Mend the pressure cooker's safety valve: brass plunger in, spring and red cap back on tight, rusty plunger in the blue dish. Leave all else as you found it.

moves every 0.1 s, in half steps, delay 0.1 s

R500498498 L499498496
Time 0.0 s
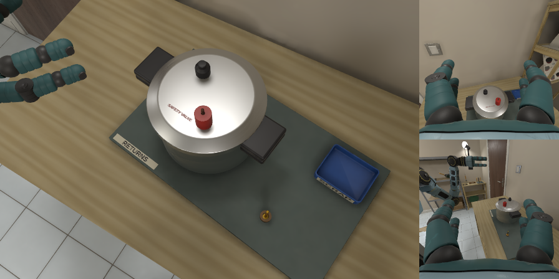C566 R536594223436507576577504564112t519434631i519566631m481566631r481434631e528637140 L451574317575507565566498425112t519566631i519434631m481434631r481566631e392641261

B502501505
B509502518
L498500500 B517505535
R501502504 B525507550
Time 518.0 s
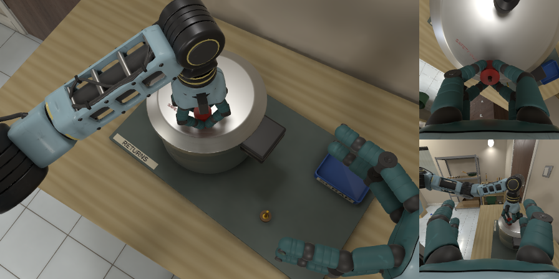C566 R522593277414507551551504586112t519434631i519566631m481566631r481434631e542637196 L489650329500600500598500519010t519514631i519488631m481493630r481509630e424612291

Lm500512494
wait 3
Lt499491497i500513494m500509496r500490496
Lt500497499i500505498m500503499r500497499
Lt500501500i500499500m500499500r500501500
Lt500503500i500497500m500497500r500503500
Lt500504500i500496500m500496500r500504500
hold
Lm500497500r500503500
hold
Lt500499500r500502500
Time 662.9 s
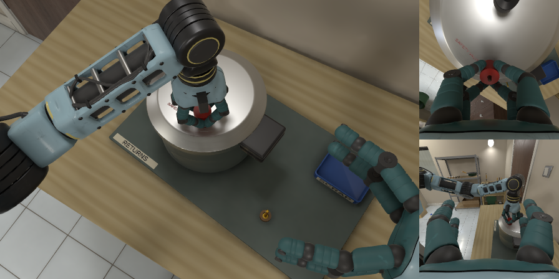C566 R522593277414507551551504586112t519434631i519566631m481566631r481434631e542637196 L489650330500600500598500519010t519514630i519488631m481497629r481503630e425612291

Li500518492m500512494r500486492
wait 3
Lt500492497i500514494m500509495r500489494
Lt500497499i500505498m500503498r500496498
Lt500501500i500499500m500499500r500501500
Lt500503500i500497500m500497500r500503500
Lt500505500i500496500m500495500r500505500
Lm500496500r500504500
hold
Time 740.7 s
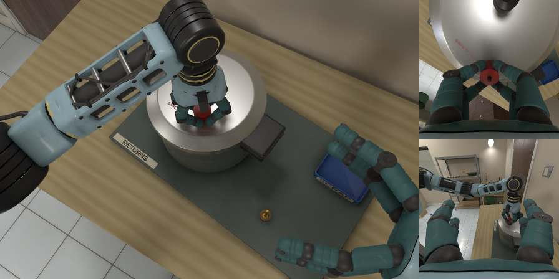C566 R522593277414507551551504586112t519434631i519566631m481566631r481434631e542637196 L489650330500600500598500519008t519512630i519488630m481494629r481507629e425612291

Lm500505498
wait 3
Lt500494498i500509497m500504498r500497499
Lt500498500i500503499m500501500r500499500
Lt500501500i500499500m500499500r500501500
Lt500503500i500497500m500497500r500503500
Lt500503500i500497500m500496500r500504500
Lm500497500r500503500
hold
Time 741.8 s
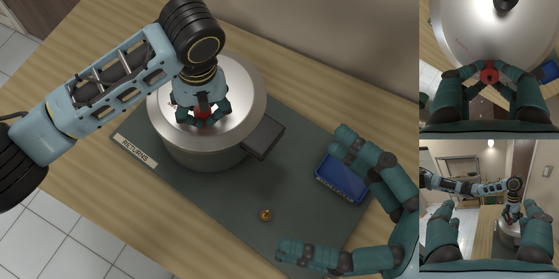C566 R522593277414507551551504586112t519434631i519566631m481566631r481434631e542637196 L489650330500600500598500519016t519516631i519484631m481490629r481511629e425612291

Lm500498500
Lt500499500r500501500
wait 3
Lt500496500i500504500m500501501r500499501
Lr500504501
Lt499500500i500504500
Lt499499500i500501500m500499501r500501501
Lt500494498i500507497m500506498r500492498
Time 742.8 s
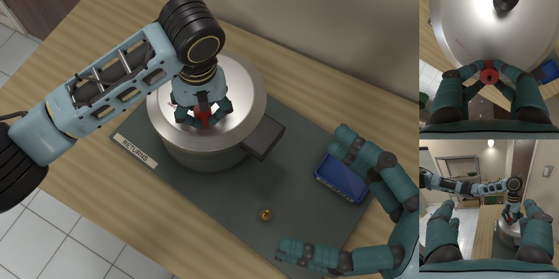C566 R522593277414507551551504586112t519434631i519566631m481566631r481434631e542637196 L489650330500600500598500519013t518515631i519486631m481488631r481515630e425612291

Lt500489496i500513494m500512495r500485495
Lt500488495i500517492m500516492r500483493
Lt500493497i500511496m500509496r500493497
Lt500493497m500506497r500497499
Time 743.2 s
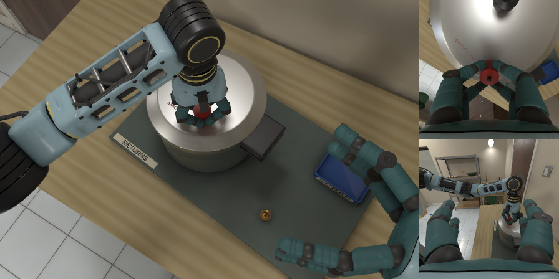C566 R522593277414507551551504586112t519434631i519566631m481566631r481434631e542637196 L489650330500600500598500519008t519512630i519488630m481493629r481507629e425612291

Lm500505498
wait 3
Lt499495498i500508497m500504498r500497499
Lt500498499i500503499m500501499r500499499
Lt500501500i500499500m500499500r500501500
Lt500503500i500497500m500497500r500503500
Lt500503500i500496500m500496500r500504500
Lm500497500
hold
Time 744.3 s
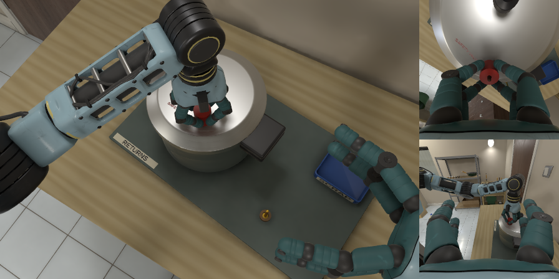C566 R522593277414507551551504586112t519434631i519566631m481566631r481434631e542637196 L489650330500600500598500519017t519516631i519483631m481488629r481512629e425612291

Li500500499m500499500
Li500501500r500501500
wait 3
Lt499496501i500504501m500501502r500499502
hold
Lt499496500i500505500m500502501r500498501
Lt500500499i500500499m500504500r500496500
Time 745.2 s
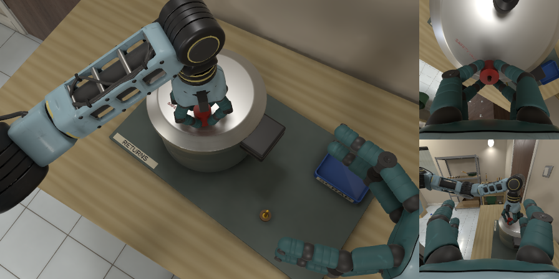C566 R522593277414507551551504586112t519434631i519566631m481566631r481434631e542637196 L489650330500600500598500519013t519514631i519486631m481489631r481512631e425612291

Lt500496499i500505498m500503499r500497499
Lt500491497i500512495m500509496r500491496
Lt500489496i500515494m500511494r500489495
Lm500511495
Lr500492497
Lm500508497
Lm500507497r500494497
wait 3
Lt499493497i500511496m500505498r500496498
Lt500498499i500504499m500502499r500499499
Lt500501500i500499500m500499500r500501500
Lt500503500i500497500m500497500r500503500
Lt500504500i500495500m500495500r500504500
hold
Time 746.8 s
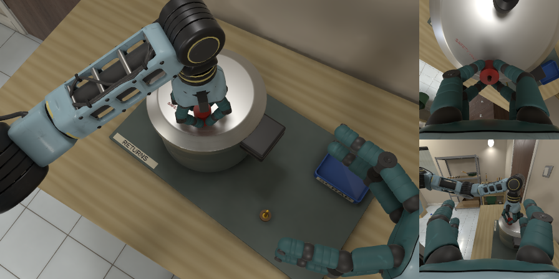C566 R522593277414507551551504586112t519434631i519566631m481566631r481434631e542637196 L489650330500600500598500519014t519515631i519485631m481491630r481510629e425612291

Lr500503500
Li500500499r500502500
Lr500502500
Li500501500
Lr500501500
Lm500498501
Lt499495500i500504500m500502501r500499501
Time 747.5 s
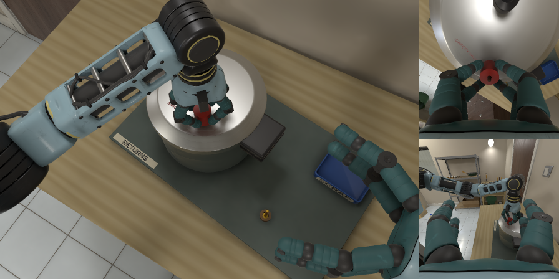C566 R522593277414507551551504586112t519434631i519566631m481566631r481434631e542637196 L489650330500600500598500519018t519517631i519483631m481487630r481514629e425612291

Li500505500r500499502
Lt499495500i500505500m500503501
Lt500500499i500502500m500504501r500497501
Lt500501500i500499500m500499500r500495500
Lr500494500
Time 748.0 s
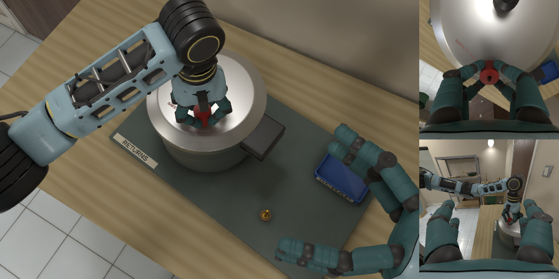C566 R522593277414507551551504586112t519434631i519566631m481566631r481434631e542637196 L489650330500600500598500519014t519515631i519485631m481488631r481511632e425612291

Lt500496499i500506498m500505498r500496498
Lt500491497i500513496m500513496r500492496
Lt500490496i500515494m500515494r500490494
Lm500511495
Lm500508496r500492496
hold
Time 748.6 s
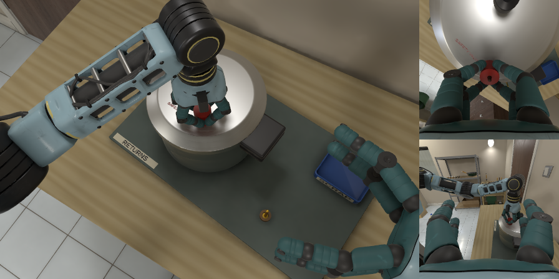C566 R522593277414507551551504586112t519434631i519566631m481566631r481434631e542637196 L489650330500600500598500519009t519513631i519488631m481493630r481508630e425612291

Lr500493498
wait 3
Lt500494498i500510496m500506498r500495498
Lt500498499i500504499m500502499r500498499
Lt500501500i500499500m500499500r500501500
Lt500503500i500497500m500497500r500503500
Lt500504500i500496500m500496500r500505500
hold
Lm500497500
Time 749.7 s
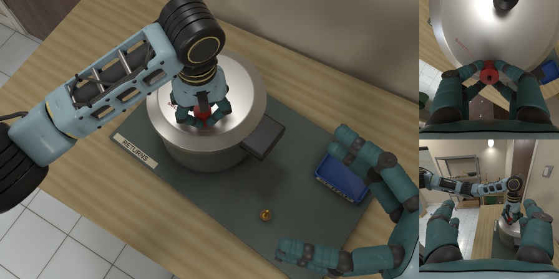C566 R522593277414507551551504586112t519434631i519566631m481566631r481434631e542637196 L489650330500600500598500519018t519517631i519483631m481489630r481512630e425612291

Lt500499500m500498500
Lt500499500
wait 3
Lt499496500i500506500m500503501r500497501
hold
Lt500496501i500506500m500504501r500496501
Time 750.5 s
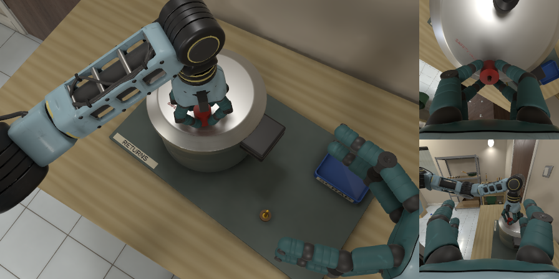C566 R522593277414507551551504586112t519434631i519566631m481566631r481434631e542637196 L489650330500600500598500519014t519515631i519485631m481488631r481513631e425612291

Lt500499500i500503499m500502499r500498499
Lt500494498i500510496m500509496r500491496
Lt500490495i500516492m500515492r500485492
Lt500488494i500518491m500516491r500484492
Lt500488495i500519491m500514493r500487494
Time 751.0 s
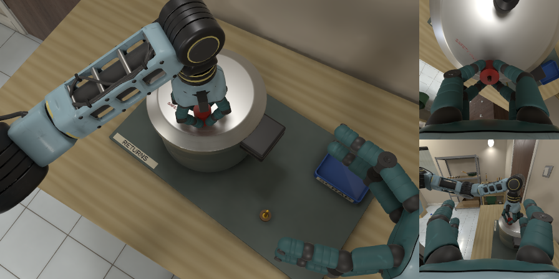C566 R522593277414507551551504586112t519434631i519566631m481566631r481434631e542637196 L489650330500600500598500519009t519513631i519488631m481493629r481507629e425612291

Lm500512495
Li500518492
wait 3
Lt499492497i500514494m500509496r500491496
Lt500497499i500505498m500503499r500497499
Lt500501500i500499500m500499500r500501500
Lt500503500i500497500m500497500r500503500
Lt500504500i500496500m500496500r500504500
hold
Lm500497500r500503500
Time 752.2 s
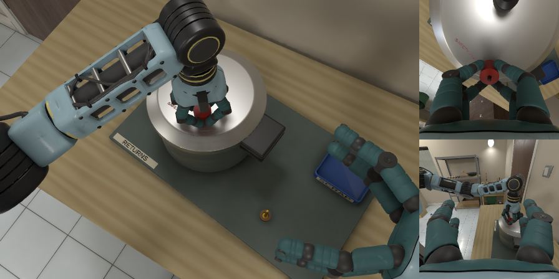C566 R522593277414507551551504586112t519434631i519566631m481566631r481434631e542637196 L489650330500600500598500519016t519516631i519484631m481491630r481510630e425612291

Lt500499500m500497500r500502500
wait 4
Lt499496500i500505500m500502501r500498501
hold
Lt499496500i500505500m500503501
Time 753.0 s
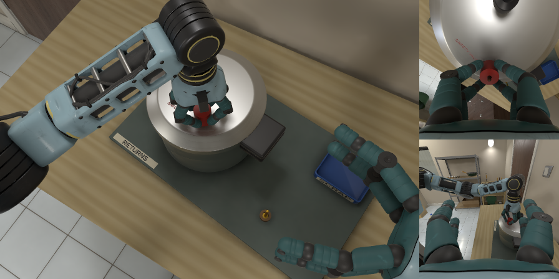C566 R522593277414507551551504586112t519434631i519566631m481566631r481434631e542637196 L489650330500600500598500519014t519514631i519485631m481488630r481512630e425612291

Lt500501500i500501500m500498501r500496501
Lm500498500
Lr500495500
Lr500494500
Lt500495499i500509497m500508498r500493497
Lt500491496i500515493m500515494r500487493
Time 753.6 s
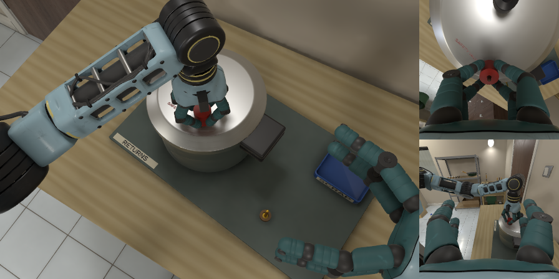C566 R522593277414507551551504586112t519434631i519566631m481566631r481434631e542637196 L489650330500600500598500519012t519514631i519486632m481488631r481508632e425612291

Lt500488495i500520491m500518492r500483490
Lt500491496i500517493m500511495r500487493
Lt499493498i500513495m500506498r500491496
hold
Lm500506497
Lr500491495
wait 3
Lt500495498i500510496m500505498r500493497
Lt500498499i500504499m500502499r500498499
Lt500501500i500499500m500499500r500501500
Lt500503500i500497500m500497500r500503500
Lt500504500i500495500m500495500r500505500
Lt500504500r500504500
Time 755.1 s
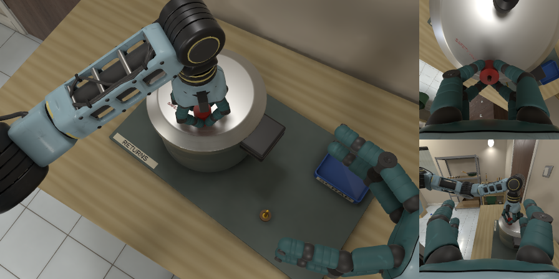C566 R522593277414507551551504586112t519434631i519566631m481566631r481434631e542637196 L489650330500600500598500519014t519515631i519485631m481491630r481509631e425612291

Lm500496500
Lt500499500i500500499r500502500
Lm500499500
hold
Lr500501500
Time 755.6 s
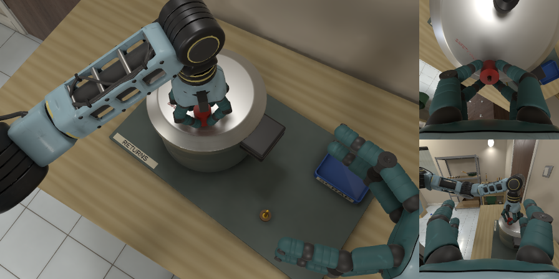C566 R522593277414507551551504586112t519434631i519566631m481566631r481434631e542637196 L489650330500600500598500519018t519516631i519483630m481487630r481513631e425612291

hold
Lt499496501i500503501m500502502r500497501
hold
Lt500495500i500504500m500502501r500501500
Lt500500499i500505500m500505500
Lt500496499i500503499m500504499r500496499
Lt500492497i500509497m500509496r500488496
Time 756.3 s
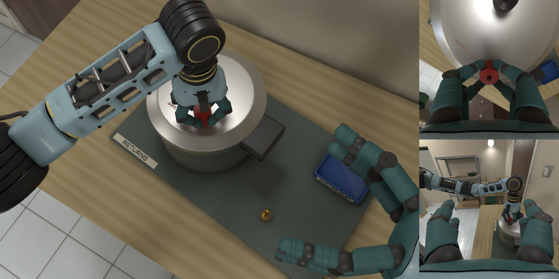C566 R522593277414507551551504586112t519434631i519566631m481566631r481434631e542637196 L489650330500600500598500519012t519514631i519486631m481490631r481512631e425612291

Lt500488495i500513494m500513493r500483493
Lt500488495i500515493m500514493r500484493
L496498500t500488495i500516493r500489495
Li500516493
Lr500489495
Lt499488495i500518492m500512494r500488494
hold
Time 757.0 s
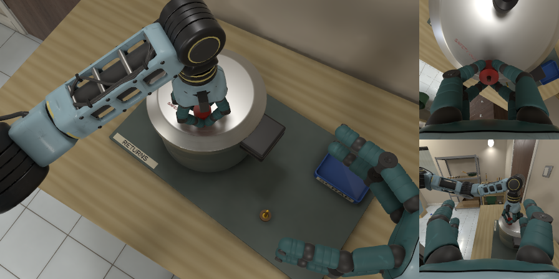C566 R522593277414507551551504586112t519434631i519566631m481566631r481434631e542637195 L489650330500600500598500519012t519513631i519486631m481492630r481508630e425612291

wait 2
Lt499491496i500513494m500509496r500491496
Lt500497499i500505498m500503499r500497499
Lt500501500i500499500m500499500r500501500
Lt500503500i500497500m500497500r500503500
Lt500505500i500495500m500495500r500505500
hold
Lm500496500
Lt500500499i500501500r500503500
Lt500499500
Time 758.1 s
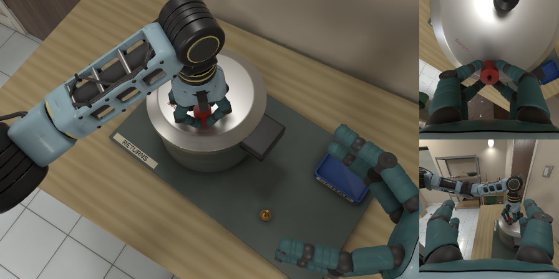C566 R522593277414507551551504586112t519434631i519566631m481566631r481434631e542637196 L489650330500600500598500519020t519518631i519481631m481487630r481511630e425612291

hold
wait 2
Lt499496500i500504500m500502501r500499501
Lr500503501
Lt499495500i500504500m500502501
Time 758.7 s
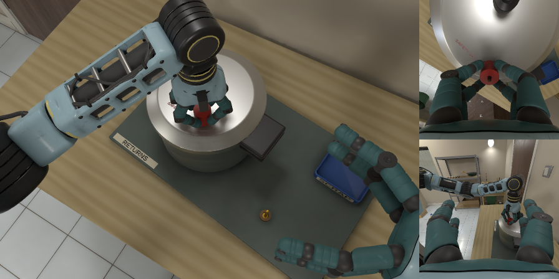C566 R522593277414507551551504586112t519434631i519566631m481566631r481434631e542637196 L489650330500600500598500519012t519514631i519486631m481488631r481514631e425611291

Lt500501500i500505500m500503501
Lt500497499i500504499m500503499r500496499
Lt500493497i500510496m500510496r500488496
Lt500489495i500514493m500514493r500484494
Lt500492496i500510495m500510495r500490496
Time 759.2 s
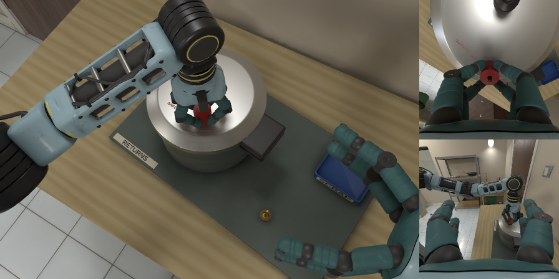C566 R522593277414507551551504586112t519434631i519566631m481566631r481434631e542637196 L489650330500600500598500519008t519512630i519488631m481491630r481510630e425612291

Lt500493497r500493497
Li500510496
hold
hold
hold
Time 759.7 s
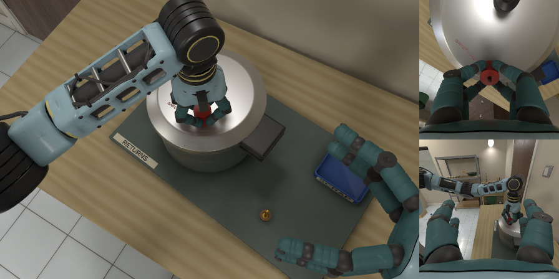C566 R522593277414507551551504586112t519434631i519566631m481566631r481434631e542637196 L489650330500600500598500519010t519513630i519487631m481489630r481511630e425612291

Lt500495499i500508497m500506497r500495498
Lt500498499i500503499m500502499r500498499
Lt500501500i500499500m500499500r500501500
Lt500503500i500497500m500497500r500503500
L498498498t500503500i500497500m500497500r500503500
hold
hold
Lr500501500
Lt500499500
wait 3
Lt499497501i500504500m500502501r500498501
hold
Lt499496500m500503501
Lt500502500i500499500m500504500r500496500
Lm500499500r500496500
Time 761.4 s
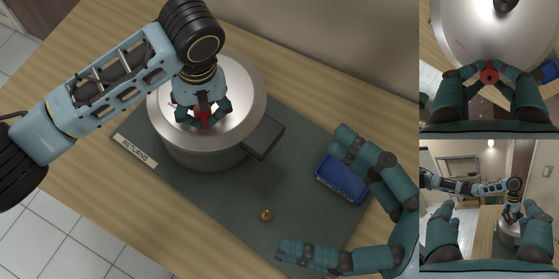C566 R522593277414507551551504586112t519434631i519566631m481566631r481434631e542637196 L489650330500600500598500519013t519515631i519485631m481489631r481512631e425611291

Lr500495500
Lr500495500
Lr500494500
Lr500494500
Lt500496498i500505498m500505498r500495497
Lt500492497i500512496m500512495r500489494
Lt500488495i500518492m500518492r500483490
Lt500493498i500512496m500510496r500488494
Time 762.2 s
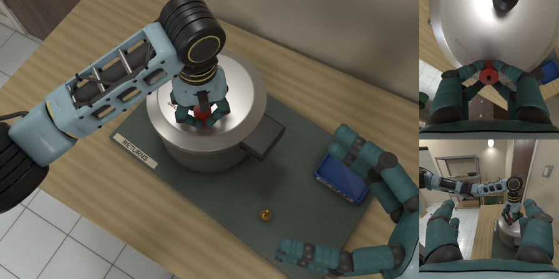C566 R522593277414507551551504586112t519434631i519566631m481566631r481434631e542637196 L489650330500600500598500519010t519513630i519486630m481491630r481507631e425612291

Li500511496
Lt499493497i500513495m500509496r500488494
Lt499494497i500511495m500507497r500490495
hold
Lt500493497i500513494m500509496r500488494
Lt500492497i500515494m500511495r500487493
Lt500490496i500516493m500512494r500485492
hold
Lt500495499i500508497m500506498r500492497
Lt500501500i500499500m500499500r500501500
Lt500503500i500498500m500498500r500502500
Lt500504500i500496500m500496500r500504500
hold
Li500498500
Lt500499500i500501500
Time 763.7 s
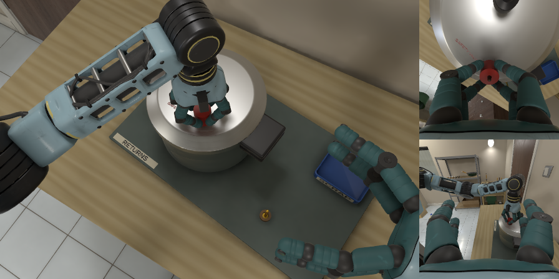C566 R522593277414507551551504586112t519434631i519566631m481566631r481434631e542637196 L489650330500600500598500519016t519516630i519484630m481488630r481511631e425612291

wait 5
Lt499497501i500504501m500502501r500496501
hold
Lt499499501i500504500m500503501r500496500
Li500502499m500499500
Lt500495498i500508497m500506497r500492496
Lt500490496i500515494m500513494r500485493
Lt500488494i500519491m500517491r500481490
